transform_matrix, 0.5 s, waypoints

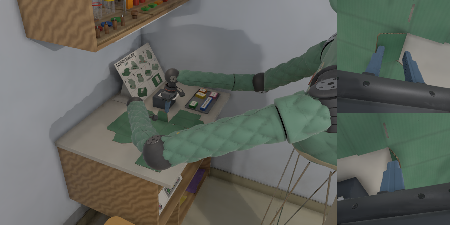R 866 -202 83, 7 16 -98, -5 99 16, 0. L 879 27 63, -1 -27 -96, -4 96 -27, 36. Base. Camera 150 1108 1048, 40 -74 -55, -88 -48 1
right matrix: -0.996 -0.046 0.073 0.866 -0.034 0.987 0.160 -0.202 -0.080 0.157 -0.984 0.083; gripper: 0.000
left matrix: -0.999 -0.041 -0.011 0.879 -0.037 0.962 -0.271 0.027 0.022 -0.271 -0.962 0.063; gripper: 0.036
base: 0.000 0.000 0.000

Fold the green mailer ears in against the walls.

right matrix: -0.809 -0.035 0.587 0.757 -0.026 0.999 0.024 -0.213 -0.587 0.004 -0.809 0.105; gripper: 0.046
left matrix: -0.946 -0.041 -0.321 0.915 -0.038 0.999 -0.015 0.038 0.322 -0.002 -0.947 0.089; gripper: 0.044
base: -0.001 0.000 0.001
